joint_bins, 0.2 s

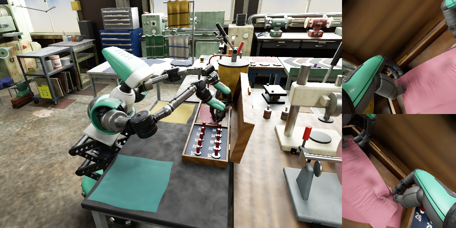R joints 132 37 -85 88 75 -79 47, 691 -110 33, 0 0 -100, 100 9 0, 0, tips 14 37 125, 23 50 125, 7 52 126, -10 42 56, -22 42 51. L joints 129 26 -82 72 77 -76 33, 729 70 36, -1 1 -100, -97 25 1, 24, tips 15 -26 124, 24 -67 125, 6 -63 124, -10 -40 66, -21 -39 59. Torso joints 41. Base. Camera 633 -1125 606, -16 87 -47, 99 16 -3

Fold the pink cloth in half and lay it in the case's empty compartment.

128 128 128 128 128 128 128 0 128 128 128 128 128 128 128 128 128 128 128 128 128 128 128 130 124 129 121 129 127 124 73 128 128 128 128 128 128 128 126 128 128 128 128 128 128 128 128 128 128 128
